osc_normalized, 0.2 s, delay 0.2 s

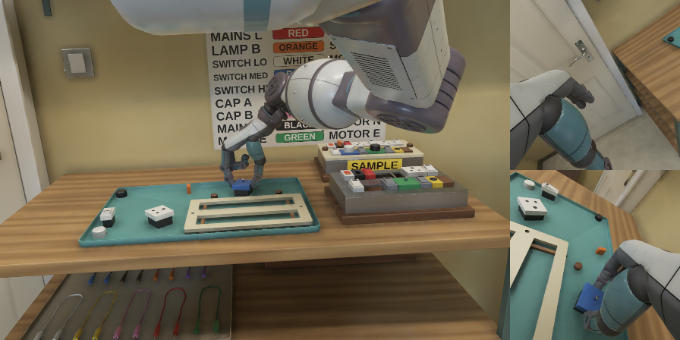R 816 -182 40, 0 0 -100, 31 95 0, 23, tips 21 27 153, 22 88 155, 9 54 86. L 460 576 290, 0 0 -100, -100 0 0, 119, tips 21 14 152, 30 -130 154, 6 -130 154. Base. Camera -235 -196 396, 95 -2 -30, -3 -100 -4

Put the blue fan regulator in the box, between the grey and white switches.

[-0.007, -0.010, 0.137, 0.000, 0.001, -0.014, 0.86, 0.000, 0.000, 0.000, 0.000, 0.000, 0.000, 0.000, 0.000, -0.020, 0.000, 0.000, 0.000, 0.000, 0.000, 0.000, -1.00, 0.000, 0.000, 0.000, 0.000, 0.000, 0.000, 0.000, 0.000, 0.000, 0.000, 0.000, 0.000]
